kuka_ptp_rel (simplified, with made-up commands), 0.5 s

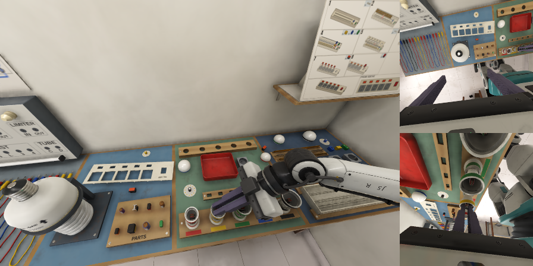R joints 49 66 -70 135 -93 52 -33, 292 -78 101, -2 66 -75, -100 -4 0, 9. L joints 10 124 31 108 -41 112 -146, 267 350 450, 0 0 -100, 0 -100 0, 128. Torso joints 375. Base. Head -6 43. Camera 152 -8 550, 73 -7 -68, -10 -99 0

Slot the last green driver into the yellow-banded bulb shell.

R: PTP_REL {A1 -0.15, A2 0.20, A3 -0.03, A4 0.30, A5 -0.20, A6 -0.13, A7 0.12}
R: GRIP(0.0)
L: PTP_REL {A1 0.09, A2 -0.02, A3 0.00, A4 0.05, A5 0.03, A6 0.03, A7 0.05}
